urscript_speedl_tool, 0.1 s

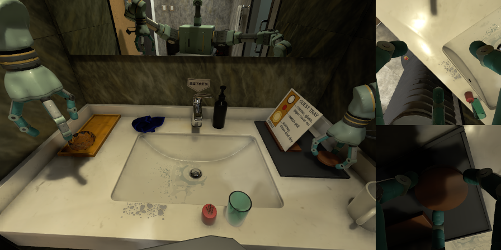R 520 450 422, 1 100 0, -84 1 -54, 65, tips 0 -37 147, 38 21 147, -36 20 146. L -327 250 336, 0 100 0, 16 0 99, 88, tips 0 52 147, 45 -26 147, -45 -26 147. Base. Head -10 36. Camera 503, 0 59 81, 100 0 0

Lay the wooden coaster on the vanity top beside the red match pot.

speedl(in_tool([0.000, 0.000, 0.000, 0.00, 0.00, 0.00]), a=5) # right
rq_move(164) # right
set_thumb([0.000, 0.000, 0.000]) # right
set_index([0.000, 0.000, 0.000]) # right
set_middle([0.000, 0.000, 0.000]) # right
speedl(in_tool([0.000, 0.000, 0.000, 0.00, 0.00, 0.00]), a=5) # left
rq_move(97) # left
set_thumb([0.000, 0.000, 0.000]) # left
set_index([0.000, 0.000, 0.000]) # left
set_middle([0.000, 0.000, 0.000]) # left
set_base([0.000, 0.000, 0.00])
set_head([0.00, 0.00])
